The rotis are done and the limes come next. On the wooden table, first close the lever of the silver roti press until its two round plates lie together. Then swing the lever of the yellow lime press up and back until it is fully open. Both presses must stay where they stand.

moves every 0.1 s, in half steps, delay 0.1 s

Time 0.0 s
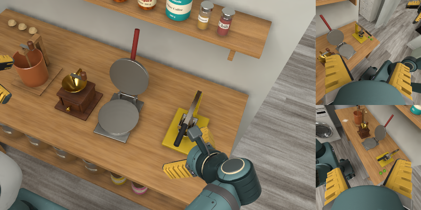C556 R527670328461566564571477567087e483641241 L416660371579561512523490403087e338650293

hold
L509508513
L524520535497498499500
L538532557495496498500
L548540572494496496500
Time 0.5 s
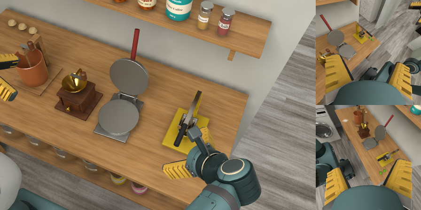C556 R527670328461566564571477567087e483641241 L420664377579560512524488404087e341647299

L551544577494496496500
L551544577496494497500
L551544579496494497500
L551544579495494496500
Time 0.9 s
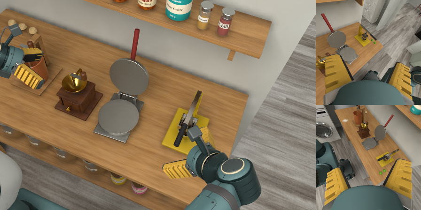C556 R527670328461566564571477567087e483641241 L431673394580559512527483405087e351642315

L551546582497492495500
L551548582497492495500
L547546579497492495500
L549546578499492494500
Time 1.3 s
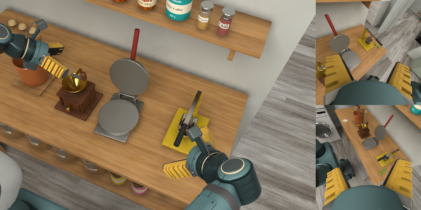C556 R527670328461566564571477567087e483641241 L442684412581557514531479407087e363640332

L547546579499492494500
L545548580499490494500
L546550582500490496500
L547548579500490496500
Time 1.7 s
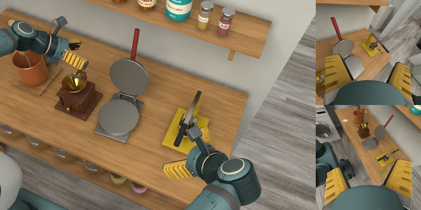C556 R527670328461566564571477567087e483641241 L453694429582554519535477409087e376643348

L545548580501490493500
L546550582501488493500
L544550583501488493500
L543550581502488495473
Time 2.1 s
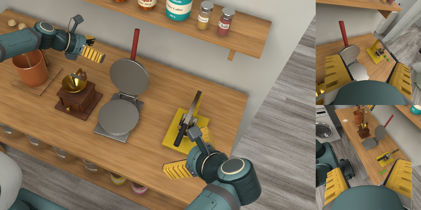C556 R527670328461566564571477567087e483641241 L463705446583551525541476412087e387651364

L543550579504488494500
L543550581504486494500
L542550582504486494500e549562556
L541550580504486494500e550566553
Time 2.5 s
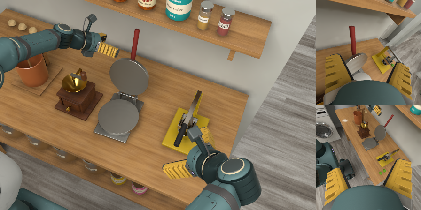C556 R527670328461566564571477567087e483641241 L472716464582547533548475416078e397664377

L538548575505486493500
L533542569505486493500
L523532554504488494500
L515520535503492496500
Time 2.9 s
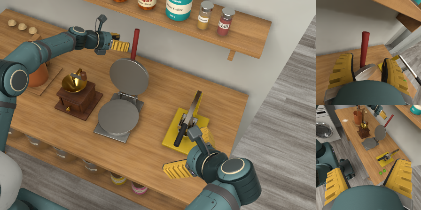C556 R527670328461566564571477567087e483641241 L479726478580543541554475420061e405677386

L508508516
L503500505
hold
hold
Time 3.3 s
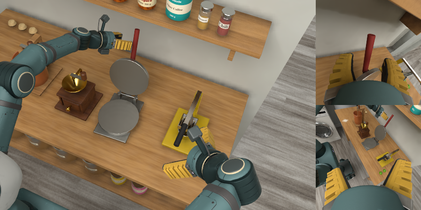C556 R527670328461566564571477567087e483641241 L480727480580542543555476420061e407680387

L505502502500498500483
L528514515
L550524528500500500469
L556528530
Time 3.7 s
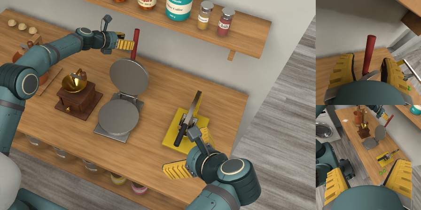C556 R527669328461566564571477567087e483641241 L485730483580542543556475421039e412686389

L548524525500500500484
L531516518
L519508511
L509504500502502499500
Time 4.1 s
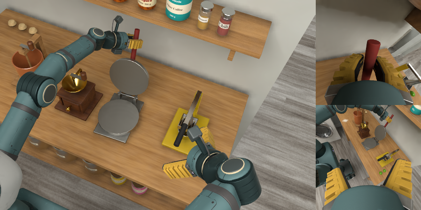C556 R527670328461566564571477567087e483641241 L493734487580542543556475421024e419698391

L499496489503506501500
L489490474504512503500
L484484459506518504500
L481484440510524506500
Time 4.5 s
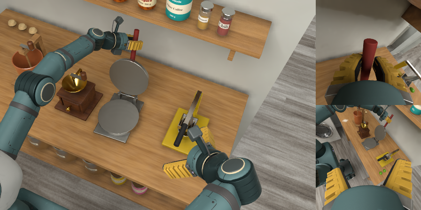C556 R527670328461566564571477567087e483641241 L492732482582542538549479416025e416691390

L477484429515530508500
L477486424517532507500
L478490426517532507500
L478496430520532508500
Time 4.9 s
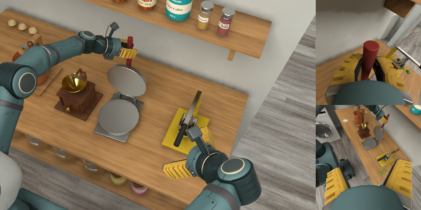C556 R527670328461566564571477567087e483641241 L487729467587543524530492405024e406678386

L478500435522530507500
L479504437522530507500e473468482
L478506439523530506500
L481510440525528505500
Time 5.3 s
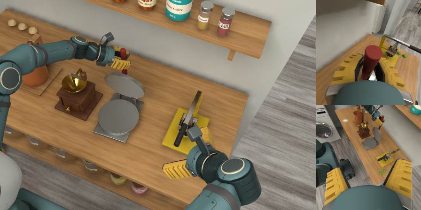C556 R527670328461566564571477567087e483641241 L482730453589544512508510401024e399671383

L479512446525526505500
L479516446525528505500
L478518448524528503500
L479520450526526503500
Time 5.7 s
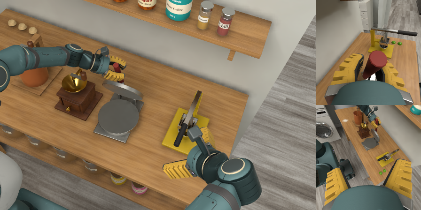C556 R527670328461566564571477567087e483641241 L478733440589546502488528405025e393667380

L477524451526526503500
L476528449526526503500
L477528451528526502500
L481532454527526500500
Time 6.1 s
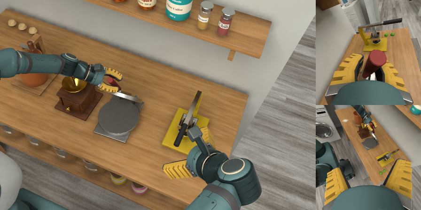C556 R527670328461566564571477567087e483641241 L474738429588547495470546416025e387665379

L481536454527526500500
L481540454527526500500
L479542455527524500500
L481548454529524499500
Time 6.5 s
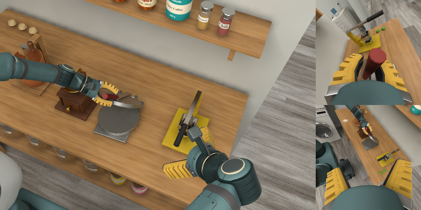C556 R527670328461566564571477567087e483641241 L470746418587548487456561434025e383666380

L482552455529524499500
L482556455527526500500
L483560457526526498500
L483568457528524497500e494532523
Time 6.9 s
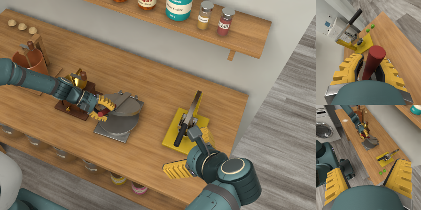C556 R527670328461566564571477567087e483641241 L467759407585550481447574458025e380671383

L483572462528524497500
L485580465529524496500
L486582469528524497500
L488584472528522497500
